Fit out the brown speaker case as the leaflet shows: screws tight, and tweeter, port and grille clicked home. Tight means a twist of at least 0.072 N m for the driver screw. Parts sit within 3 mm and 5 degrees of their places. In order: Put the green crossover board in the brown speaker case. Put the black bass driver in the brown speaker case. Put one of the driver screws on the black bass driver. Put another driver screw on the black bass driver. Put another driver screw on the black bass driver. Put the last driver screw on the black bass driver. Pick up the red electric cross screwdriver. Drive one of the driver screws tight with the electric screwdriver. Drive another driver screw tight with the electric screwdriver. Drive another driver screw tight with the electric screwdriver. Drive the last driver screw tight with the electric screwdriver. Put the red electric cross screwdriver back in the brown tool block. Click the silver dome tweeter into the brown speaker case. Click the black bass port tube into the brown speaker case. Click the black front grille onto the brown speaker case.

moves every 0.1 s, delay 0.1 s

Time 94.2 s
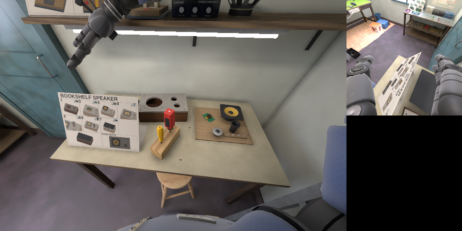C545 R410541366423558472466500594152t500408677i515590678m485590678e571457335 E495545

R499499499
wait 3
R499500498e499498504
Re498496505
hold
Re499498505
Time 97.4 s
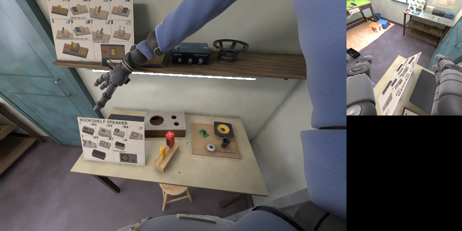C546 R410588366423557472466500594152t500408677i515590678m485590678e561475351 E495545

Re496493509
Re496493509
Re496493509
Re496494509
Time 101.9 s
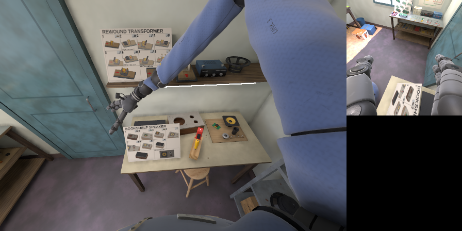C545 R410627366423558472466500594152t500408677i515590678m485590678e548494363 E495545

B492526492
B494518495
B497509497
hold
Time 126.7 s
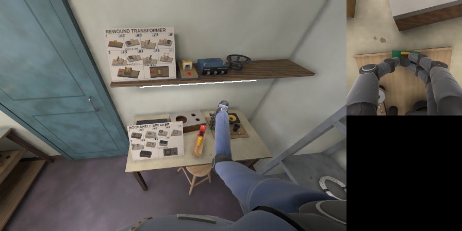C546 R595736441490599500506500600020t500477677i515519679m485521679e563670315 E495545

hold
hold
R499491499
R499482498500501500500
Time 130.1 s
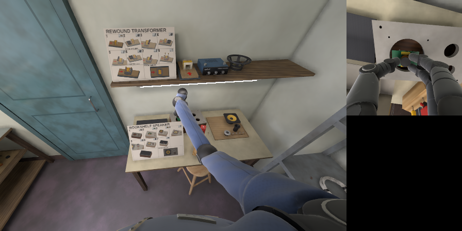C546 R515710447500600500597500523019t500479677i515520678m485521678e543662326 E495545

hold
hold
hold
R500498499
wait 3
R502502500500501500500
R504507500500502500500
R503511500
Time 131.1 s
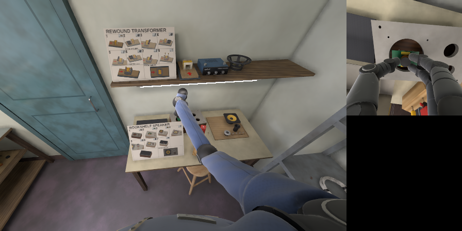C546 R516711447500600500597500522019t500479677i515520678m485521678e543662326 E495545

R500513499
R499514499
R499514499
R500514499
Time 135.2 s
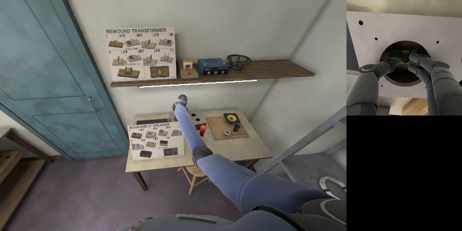C546 R516726447500600500598500521022t500477677i515522678m485521678e536663324 E495545

Rt500494500i500505500m500507500
Rt500493501i500506501
Rt500492501i500507501m500508501
R500496499t500491502m500509502
R500491498i500508501m500510502
R500483498t500491502i500508501m500510502
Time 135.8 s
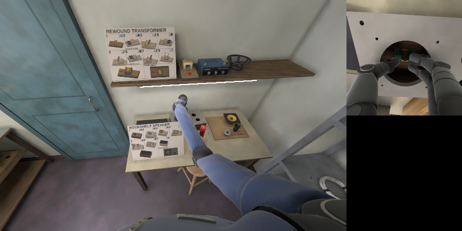C546 R516726447500600499598500521025t500476676i515523677m485523677e537663324 E495545

R500476499
R500473499t500501500i500498500
R499475499t500504499i500496500m500497500
R499482499t500505499m500494499
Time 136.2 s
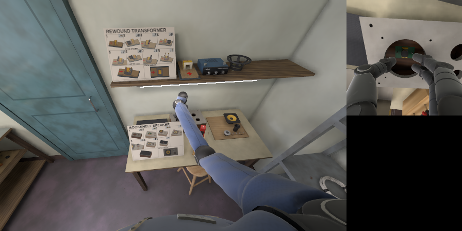C546 R517717447500600500598500521041t500468678i515530678m485532679e541663325 E495545

R498491499i500497500
hold
Rt500501500i500499500
hold
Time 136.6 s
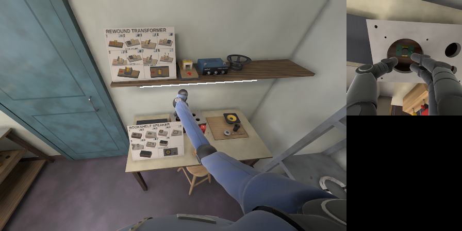C546 R516713447500600500598500521031t500472677i515526678m485526678e542662326 E495545

Rt500497501i500503501m500503501
Rt500482505i500519505m500518505
Rt500463506i500536505m500536505
Rt500446500i500554500m500553500
Rt500453495i500549495m500548495
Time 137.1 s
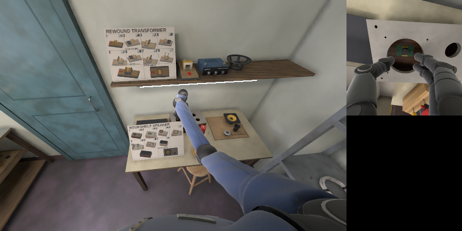C546 R516713447500600500598500521064t500456682i515542683m485542683e542662326 E495545

Rt500471494i500532494
Rt500486496
Ri500504499
Rt500498499m500502500
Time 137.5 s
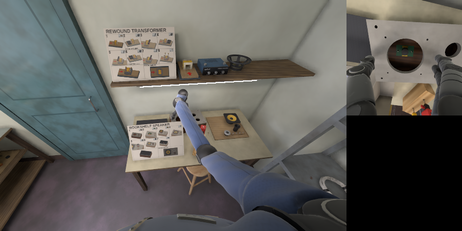C546 R516713447500600500598500521152t500410677i515589678m485589678e542662326 E495545

R504495499501500500500t500503500i500499500m500499500
R513490501504501500500t500510504i500492503m500491503
R522487502508501501500t500503500i500497500m500496500
R529488503514501502500t500508502i500494502m500494502
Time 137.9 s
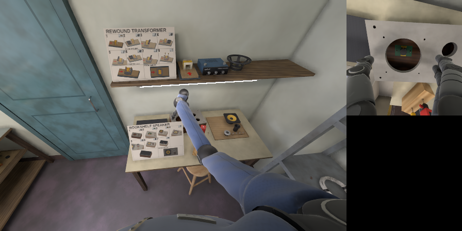C546 R519711448500600502598499520152t500411677i515588679m485588679e544663325 E495545

R535489503517501501500t500519504i500486504m500487504
R539489504518502500500t500499500i500500499m500499500
R542488506519502500500t500507501i500493501m500493501
R544489506519502499500t500488495i500508496m500508496
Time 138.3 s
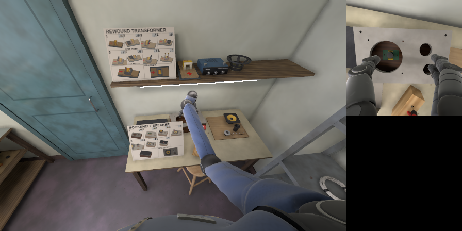C546 R534706451498597525598497518130t500425681i515578682m485578682e547672314 E495545

R548490506519503497500t500501499i500501500m500501499
R551490507518504496500t500491497i500507498m500508498
R553490507514504496500m500504499
R552490507510504496500
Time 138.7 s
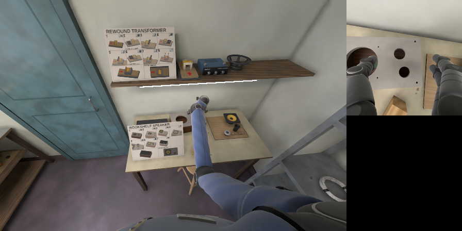C545 R555702455501587550599492513142t500418678i515583680m485582679e537678302 E495545

R553490507506504496500i500501499
R552491505503504496500
R551495501501504496500
R549503496499503497500
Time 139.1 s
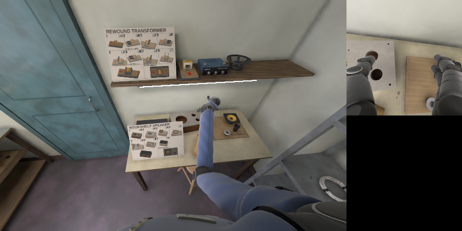C545 R579699458507582557599486507150t500413677i515585678m485585678e537678303 E495545

R550508495495503498500
R551510498491503499500
R552510501488503500500
R551511503485503502500
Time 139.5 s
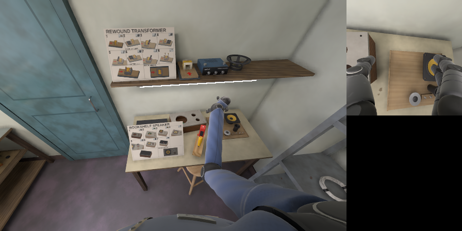C545 R602702457512586550599484504150t500413677i515585678m485585678e550676308 E495545

R550510504482503503500
R547509504481502505500
R543509503482502505500
R538508503483502506500
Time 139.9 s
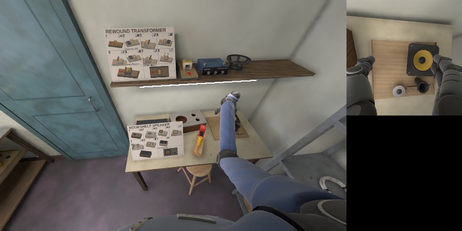C546 R623709458509596527599489504150t500413677i515585678m485585678e572664322 E495545

R535509503485502505500
R534512503488501504500
R527515501491501503500
R516512499
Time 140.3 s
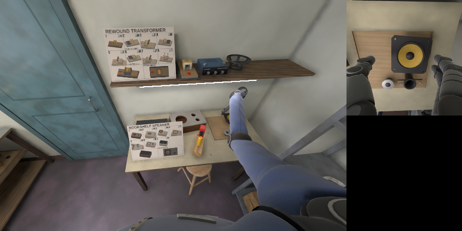C546 R639715459502600504600498502150t500413677i515585678m485585678e586644339 E495545

R505507498500500500500
R500502498
R499498499
hold
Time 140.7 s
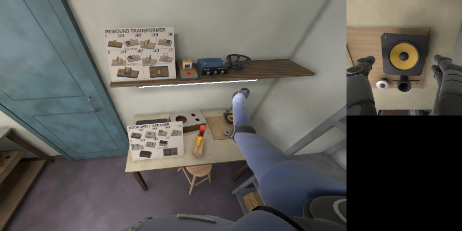C546 R644719459500600500600500502150t500413677i515585678m485585678e589637343 E495545

hold
hold
hold
hold
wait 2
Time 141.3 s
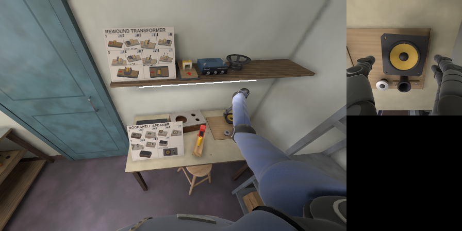C546 R644719459500600500600500502150t500413677i515585678m485585678e589638343 E495545

hold
hold
R500497498
hold
R499497498
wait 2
R499505497
R499512496500501500500
R499515496
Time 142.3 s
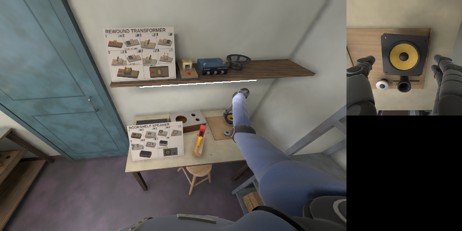C546 R644720459500600500600500502150t500413677i515585678m485585678e589638343 E495545

R499513498
R499510498
R499507498
hold
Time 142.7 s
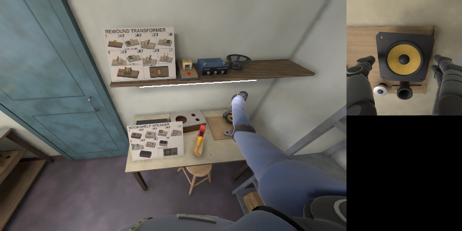C546 R644727458500600500600500501150t500413677i515585678m485585678e588636344 E495545

hold
hold
hold
R499498498t500509500i500492500m500492500
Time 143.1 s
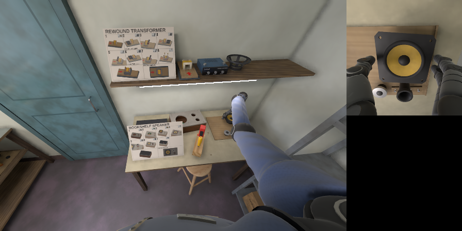C546 R644729458500600500600500501150t500413677i515585678m485585678e588636344 E495545

Rt500513500i500488500m500489500
Ri500488500m500489500
Ri500489500m500490500
Rt500499502i500498501m500499501
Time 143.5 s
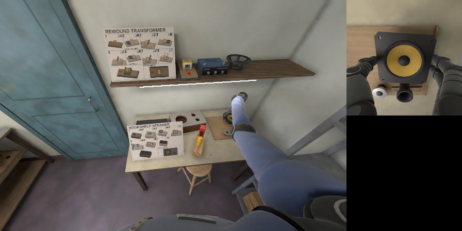C546 R643729458500600500600500501132t500422676i515576678m485576678e588636344 E495545

Rt500509503i500493502m500494502
Rt500519504i500487503m500489503
Rt500520503i500485502m500486502
Rt500522502i500482502m500483502
hold
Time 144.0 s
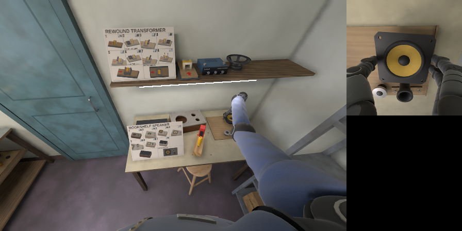C546 R643729458500600500600500501130t500422678i515575678m485575679e588636344 E495545

Ri500482502
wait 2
R499489498
R498480497
R495470497
